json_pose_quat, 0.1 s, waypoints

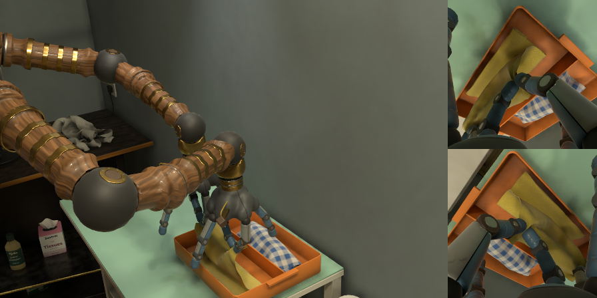R 580 -445 139, 0 0 -100, 0 100 0, 0, tips 0 -5 175, 121 0 175, 0 13 174, -115 0 177. L 574 -259 138, 1 0 -100, 9 100 0, 0, tips 0 -3 175, 116 0 177, 0 -21 175, -116 0 177. Base. Camera 31 -1411 900, 44 80 -40, 86 -51 -7
{"right": {"position": [0.580, -0.445, 0.139], "rotation": [0.002, 0.001, 1.000, 0.002], "gripper": 0.000, "thumb": [0.000, -0.005, 0.175], "index": [0.121, 0.000, 0.175], "middle": [0.000, 0.013, 0.174], "ring": [-0.115, 0.000, 0.177]}, "left": {"position": [0.574, -0.259, 0.138], "rotation": [0.003, 0.043, 0.999, 0.001], "gripper": 0.000, "thumb": [0.000, -0.003, 0.175], "index": [0.116, 0.000, 0.177], "middle": [0.000, -0.021, 0.175], "ring": [-0.116, 0.000, 0.177]}, "base": [0.000, 0.000, 0.000]}

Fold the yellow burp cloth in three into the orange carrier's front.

{"right": {"position": [0.540, -0.445, 0.104], "rotation": [-0.001, 0.001, 1.000, 0.001], "thumb": [0.000, 0.009, 0.165], "middle": [0.000, -0.007, 0.160]}, "left": {"position": [0.534, -0.260, 0.103], "rotation": [0.002, 0.048, 0.999, 0.000], "thumb": [0.000, -0.018, 0.163], "middle": [0.000, 0.003, 0.161]}, "base": [0.000, 0.000, -0.001]}
